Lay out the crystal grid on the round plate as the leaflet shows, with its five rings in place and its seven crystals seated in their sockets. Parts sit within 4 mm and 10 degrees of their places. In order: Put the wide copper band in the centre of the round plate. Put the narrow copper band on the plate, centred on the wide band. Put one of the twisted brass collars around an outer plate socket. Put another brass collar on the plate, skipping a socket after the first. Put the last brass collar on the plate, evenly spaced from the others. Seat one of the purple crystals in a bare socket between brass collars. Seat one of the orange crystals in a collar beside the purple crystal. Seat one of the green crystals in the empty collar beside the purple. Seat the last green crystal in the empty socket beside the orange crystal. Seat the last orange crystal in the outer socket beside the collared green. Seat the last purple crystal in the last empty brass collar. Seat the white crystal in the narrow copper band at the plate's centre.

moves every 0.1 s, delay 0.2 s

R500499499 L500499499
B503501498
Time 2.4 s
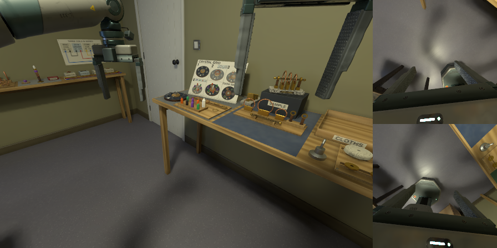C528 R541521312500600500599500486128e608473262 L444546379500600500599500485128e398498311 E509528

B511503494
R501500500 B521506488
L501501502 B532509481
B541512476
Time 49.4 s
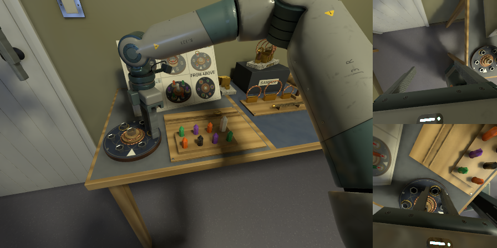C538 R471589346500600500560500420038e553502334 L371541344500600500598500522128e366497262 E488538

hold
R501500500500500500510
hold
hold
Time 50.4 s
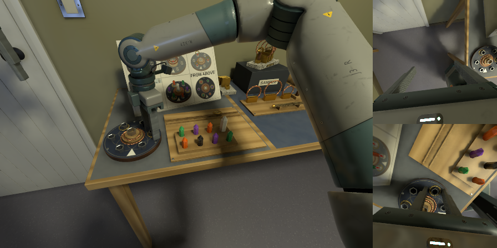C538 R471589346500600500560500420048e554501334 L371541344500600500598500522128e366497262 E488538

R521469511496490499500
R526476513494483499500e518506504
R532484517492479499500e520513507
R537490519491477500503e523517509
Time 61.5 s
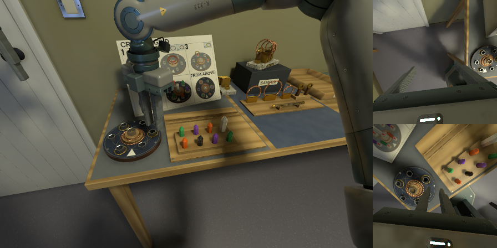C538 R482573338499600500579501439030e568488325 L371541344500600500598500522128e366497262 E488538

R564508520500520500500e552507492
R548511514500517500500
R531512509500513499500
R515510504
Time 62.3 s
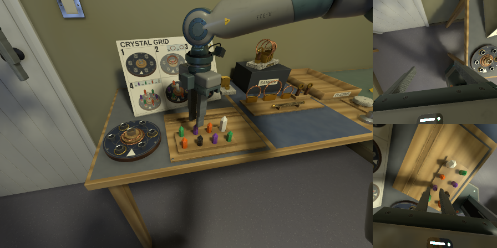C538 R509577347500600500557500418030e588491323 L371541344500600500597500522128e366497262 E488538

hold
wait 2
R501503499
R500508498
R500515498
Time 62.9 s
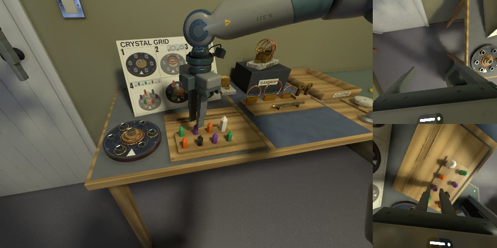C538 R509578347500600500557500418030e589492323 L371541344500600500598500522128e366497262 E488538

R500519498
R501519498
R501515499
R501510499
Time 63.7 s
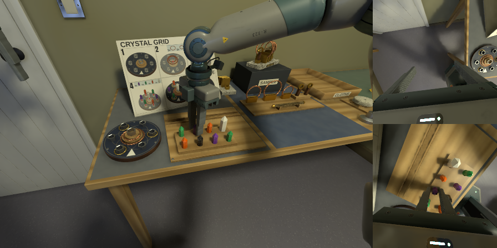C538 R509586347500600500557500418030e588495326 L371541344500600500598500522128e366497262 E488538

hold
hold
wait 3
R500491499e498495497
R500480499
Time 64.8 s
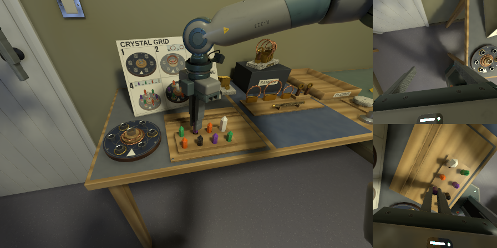C538 R508577347500600500557500418015e588491323 L371541344500600500597500522128e366497262 E488538

R447471494500497500500e449485501
R435486492501497500500e438492507
R428499492500496500500e431499510
R426506491500496501500e429504510
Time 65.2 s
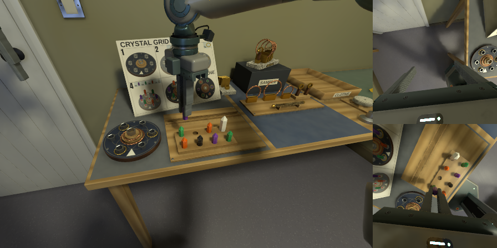C538 R494566345501600500559500419015e575486322 L371541344500600500597500522128e366497262 E488538

R426509492500496501500e428507508
R426510491501496501500
R426511491501496501500
R426512491501496501500
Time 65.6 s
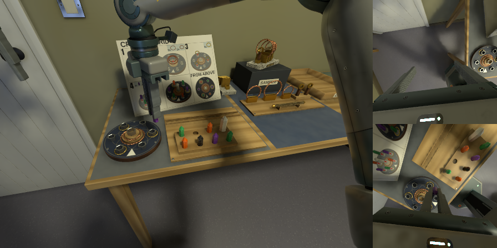C538 R470569343501600500562499422015e552487324 L371541344500600500598500522128e366497262 E488538

R428515492500496501500e429522498
R434518492500496501500
R450519494
R468518496501498501500
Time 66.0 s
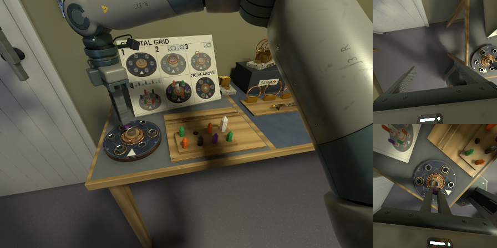C538 R445574339501600499566499425015e529493323 L371541344500600500597500522128e366497262 E488538

R485513498
R495508499
hold
hold
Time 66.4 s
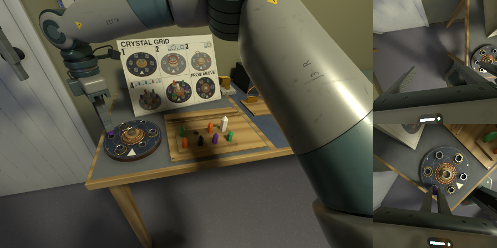C538 R439578339500600500567500426015e522497323 L371541344500600500597500522128e367497262 E488538

hold
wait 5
R501502500
R501505500
R501509499
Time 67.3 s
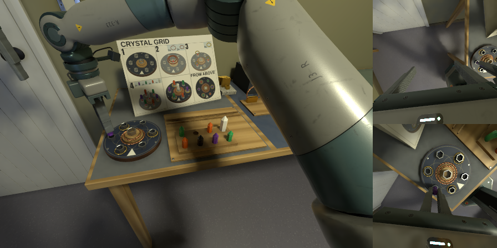C538 R439579339500600500567500426015e521497323 L371541344500600500598500522128e366497262 E488538

R501511499
R501511499
R501510499
R501507499
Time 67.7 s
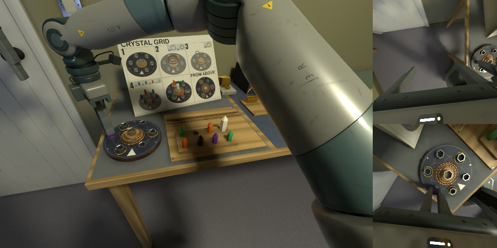C538 R439582339500600500567500426015e521498324 L371541344500600500598500522128e366497262 E488538

hold
hold
hold
R501500499500499500512
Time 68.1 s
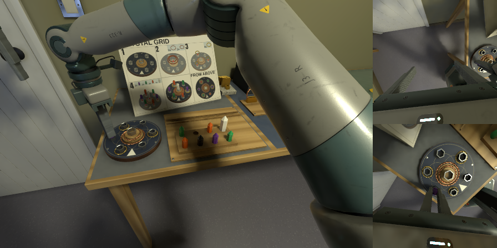C538 R439584339500600500567500426015e521499324 L371541344500600500598500522128e366497262 E488538

hold
hold
hold
R502494499
R502485499
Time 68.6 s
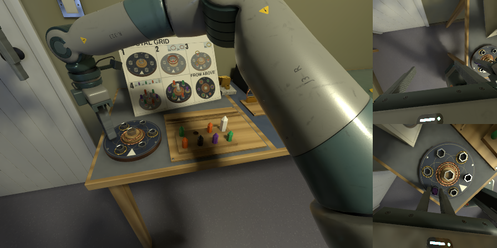C538 R439584339500600500568500427027e521499324 L371541344500600500598500522128e366497262 E488538

R503472499
R505458499e504484491
R516454497500498500500e515480492
R534458495500493500500e533477496
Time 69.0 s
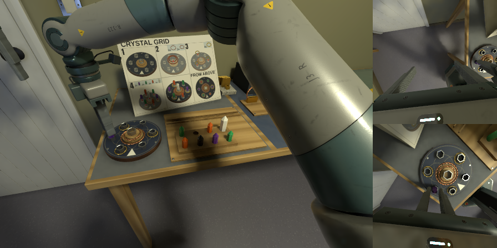C538 R439576339500600500568500427027e522497323 L371541344500600500598500522128e366497262 E488538

R552472492500489500503e551480503
R565487491500487500500e564485508
R572500489499486500500e569491510
R574507488499485500500e571497509
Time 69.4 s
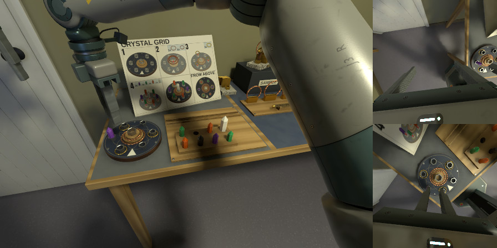C538 R452567337500600501574501433030e536489323 L371541344500600500598500522128e366497262 E488538

R575511488499485500500e571501507
R575512488500486500500
R575513488500486499500
R573515488500487499500
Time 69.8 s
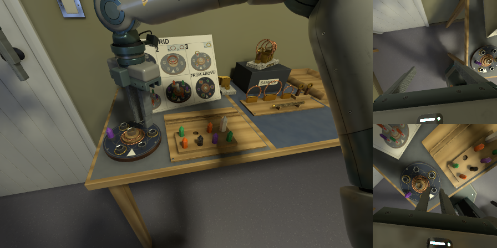C538 R476570334499600501584501446030e560488325 L371541344500600500598500522128e366497262 E488538

R563516490499488499500e558513501
R547517492499490499500
R529514495499493499500
R514510497
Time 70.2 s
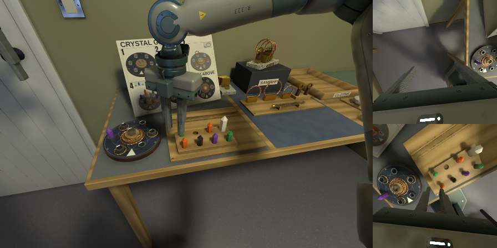C538 R496575331499600500591501458030e580491325 L371541344500600500598500522128e366497262 E488538

hold
R502501499500499500500
hold
hold
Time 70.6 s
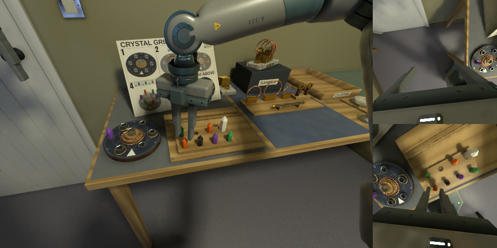C538 R499578331500600500592500461030e583493326 L371541344500600500598500522128e366497262 E488538

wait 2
R501503499
R501508499
R501515498
R501519498
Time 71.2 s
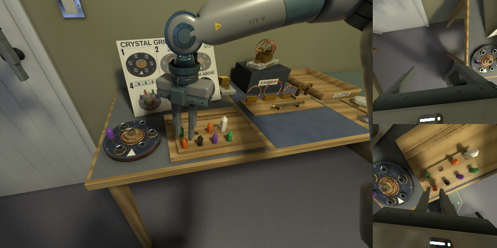C538 R500579331500600500592500462030e583493326 L371541344500600500598500522128e366497262 E488538

R501519499500499500500
R501516499
R501510499
R501506499
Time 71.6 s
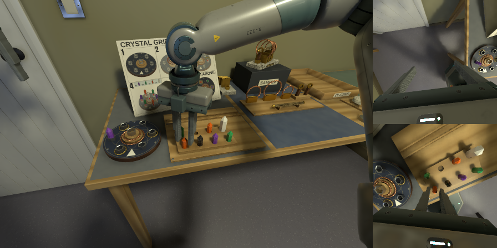C538 R500584331500600500593500462030e582496328 L371541344500600500598500522128e366497262 E488538

hold
hold
hold
R501499499500500500470
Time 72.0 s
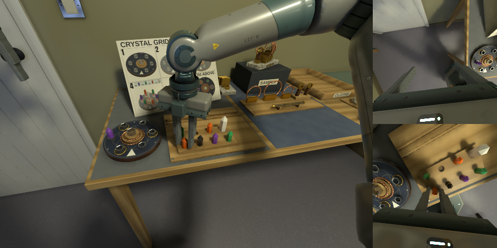C538 R500586331500600500593500463030e582497329 L371541344500600500598500522128e366497262 E488538

hold
hold
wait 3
R501491500e499495496
R500481500
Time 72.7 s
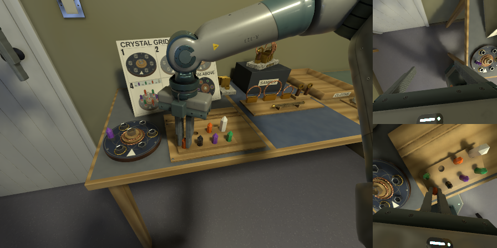C538 R500586330500600500593500463015e582497329 L371541344500600500598500522128e366497262 E488538

R499466500
R496456501500501500500
R482460508500505500500
R465472515500509500500e463488500
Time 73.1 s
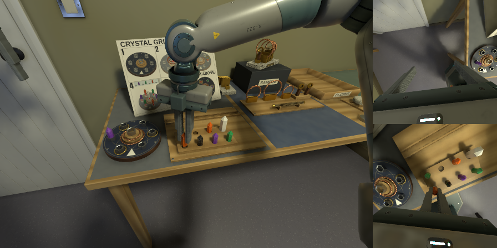C538 R499576331500600500592500462015e582493326 L371541344500600500598500522128e366497262 E488538

R448488523500512500500e445493506
R437498527501514500500
R433504529501515500500
R432505530501516501500
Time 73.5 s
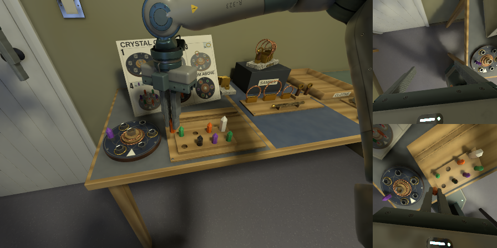C538 R485572337501600499588499452015e568490326 L371541344500600500598500522128e366497262 E488538

R432506530501516501500e428515506
R432506530501516501500e427517502
R433508530501515501500
R436509528502514501500
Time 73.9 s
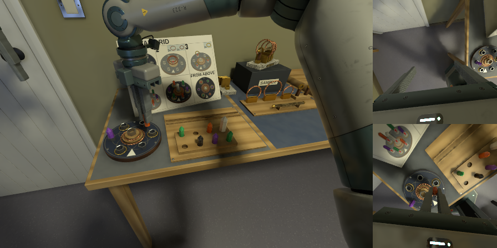C538 R460573347501600499577498436015e545494328 L371541344500600500598500522128e366497262 E488538

R451512522502511501500
R467514515502508501500
R484511508501505501500
hold
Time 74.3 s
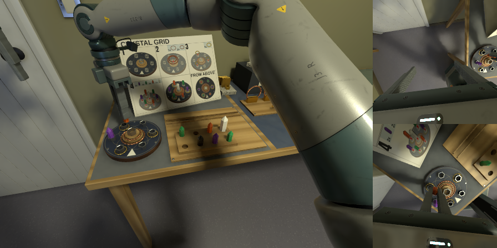C538 R445577354501600500568499427015e527501328 L371541344500600500597500522128e367497262 E488538

R499502501
hold
hold
hold
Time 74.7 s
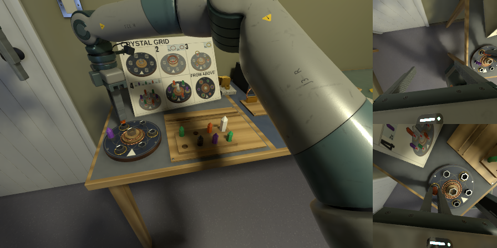C538 R444579355500600500567500426015e524502328 L371541344500600500598500522128e366497262 E488538

R501499499
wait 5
R501502499
R501505498
R501509498
R502511499
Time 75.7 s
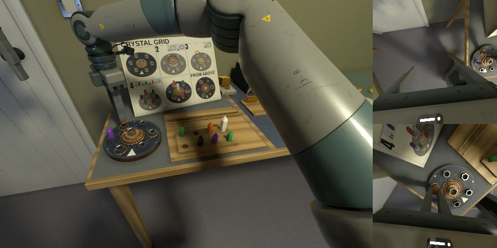C538 R443579355500600500567500426015e524503328 L371541344500600500598500522128e366497262 E488538

R502511499
R501510499
R501507499
R501504499
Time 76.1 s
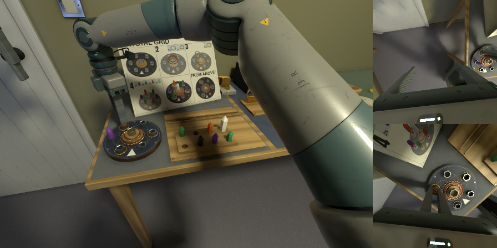C538 R444583355500600500567500426015e524504329 L371541344500600500598500522128e366497262 E488538

hold
hold
hold
R501500499500500500512
hold
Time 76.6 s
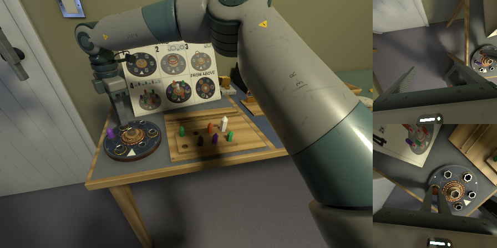C538 R444584355500600500567500426015e524505329 L371541344500600500598500522128e366497262 E488538

hold
hold
R501494500
R501487499
R502474499
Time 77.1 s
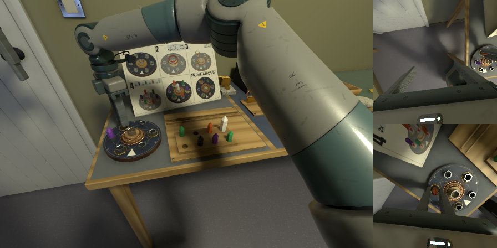C538 R444585355500600500567500426027e524505329 L371541344500600500597500522128e366497262 E488538

R502460499e498485490
R510452497500501500500
R523452494500504500500
R540463491500507500503
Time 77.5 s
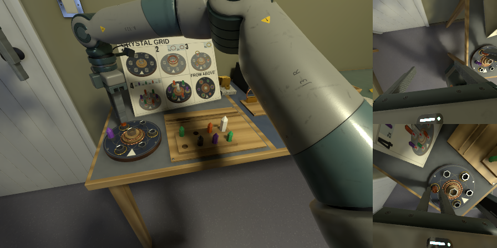C538 R444576355500600500567500426027e525500327 L371541344500600500598500522128e366497262 E488538

R555480488500510500500
R565495487500512500500e563478499
R570506485500513500500e566482498
R571510484500513500500e567485496
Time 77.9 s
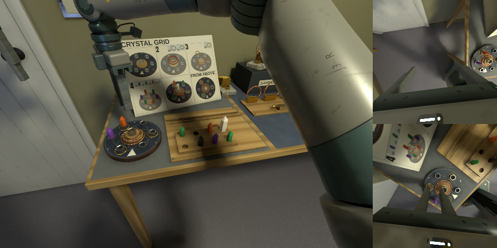C538 R459566352500600500560500420030e540491326 L371541344500600500598500522128e366497262 E488538

R571512483499512500500e566490495
R570515484499512500500e564493494
R568518485499512500500
R557520487499511499500
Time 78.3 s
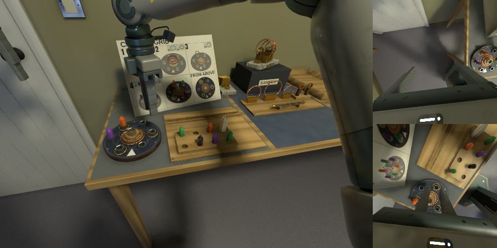C538 R478569348500600501550501413030e562486324 L371541344500600500598500522128e366497262 E488538

R540521490499508499500
R522517494
R510511497500502500500
hold
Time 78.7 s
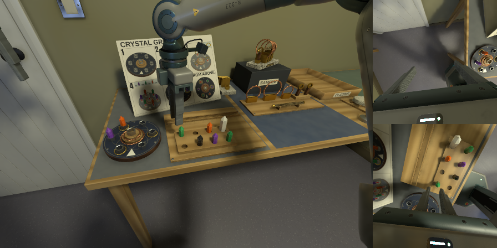C538 R495576345500600500539500408030e575487323 L371541344500600500598500522128e366497262 E488538

R502502499
hold
hold
hold
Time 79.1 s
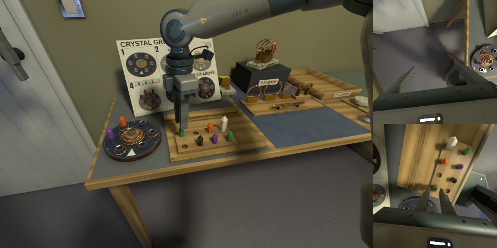C538 R497578344500600500538500408030e576487323 L371541344500600500598500522128e366497262 E488538

hold
R501503499
R501507499
R501514499
R501519499
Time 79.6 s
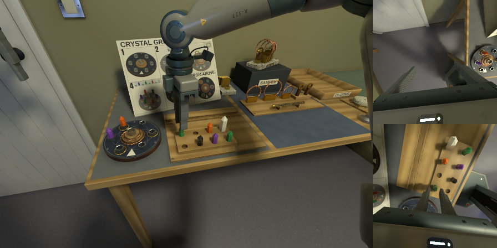C538 R497579344500600500538500408030e576488323 L371541344500600500598500522128e366497262 E488538

R501519498e494506506
R501516498
R500510499
hold
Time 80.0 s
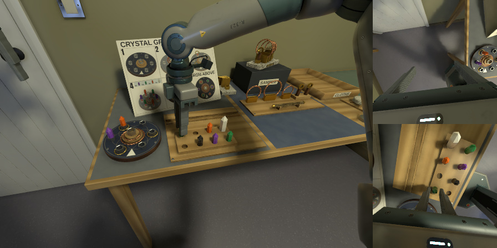C538 R497585344500600500538500408030e575489325 L371541344500600500598500522128e366497262 E488538

R501502500500500500500
hold
R501500499500500500470
hold
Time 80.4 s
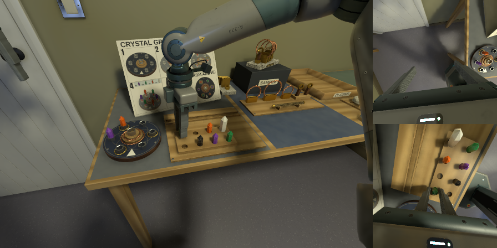C538 R497586344500600500538500408028e575490325 L371541344500600500598500522128e366497262 E488538

hold
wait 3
R501492499
R501484499
R501469499
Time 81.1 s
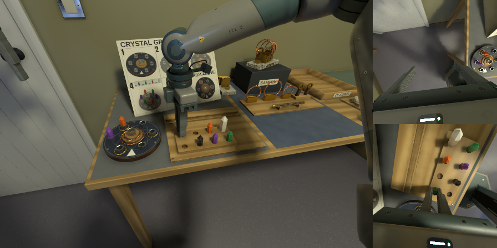C538 R496586344500600500538500408015e575490325 L371541344500600500598500522128e366497262 E488538

R498458499
R489453495500498500500e492485489
R478457491500496500500e480485491
R462471485500492500500e464489496
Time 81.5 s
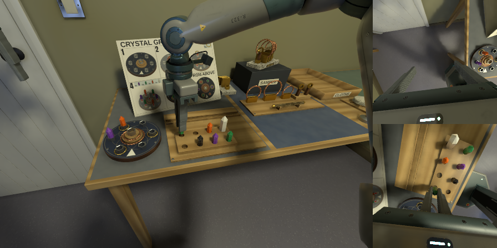C538 R495575344500600500539500408015e575486322 L371541344500600500598500522128e366497262 E488538

R449488480500489500500e452496501
R441501478500487500500e444502505
R438509476500486500500e441506506
R438512476500487500500e440509505
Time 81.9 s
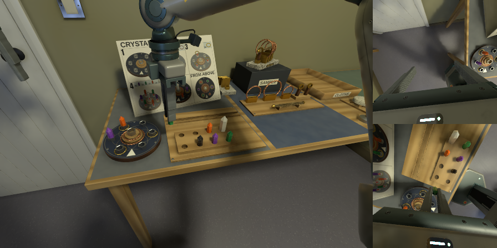C538 R484568339500600500546500411015e562483321 L371541344500600500597500522128e366497262 E488538

R439514476500488501500e441511504
R441516477500488501500e442514502
R445517479500489501500e446515501
R458516484500491501500
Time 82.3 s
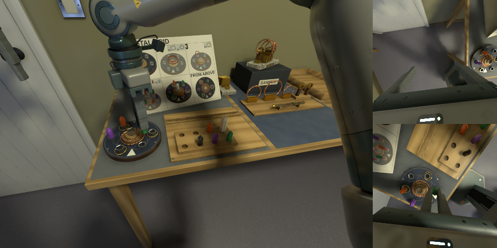C538 R461573331501600500560499420015e543486322 L371541344500600500597500522128e366497262 E488538

R473515489500493501500
R487510494
R495506496
R499502498
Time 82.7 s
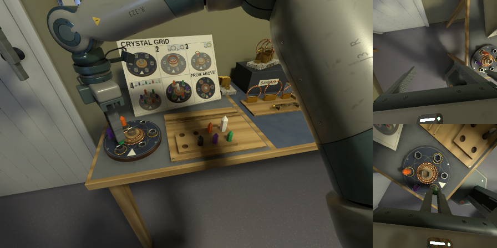C538 R450578327501600500567500426015e533489322 L371541344500600500597500522128e367497262 E488538

hold
hold
hold
hold
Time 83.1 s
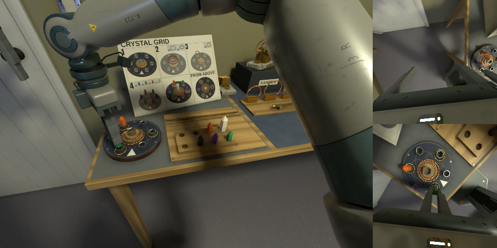C538 R450579326500600500567500426015e532490322 L371541344500600500598500522128e366497262 E488538

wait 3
R502502500
R502505500
R502509500
R502511500
R501511499
R501510499
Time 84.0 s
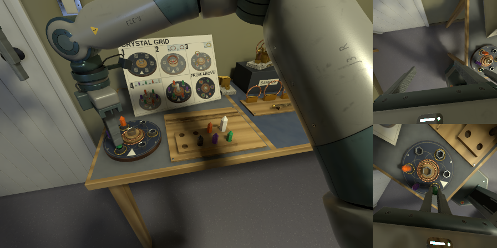C538 R450581327500600500567500426015e532491323 L371541344500600500598500522128e366497262 E488538

R501507499
R501504499
hold
hold
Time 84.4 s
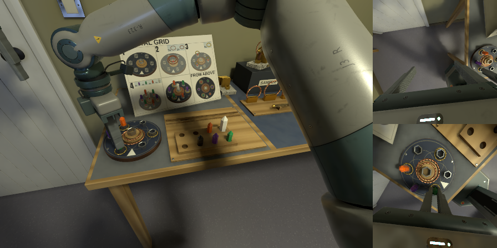C538 R450584327500600500567500426015e532492323 L371541344500600500598500522128e366497262 E488538

hold
R501500500500499500512
hold
hold
hold
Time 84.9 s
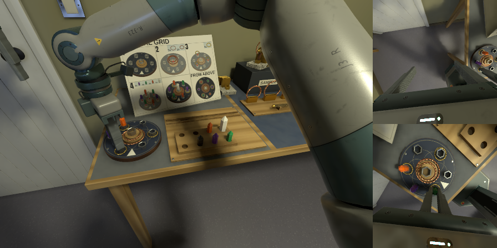C538 R450584327500600500568500426015e531492324 L371541344500600500598500522128e366497262 E488538

hold
hold
hold
hold
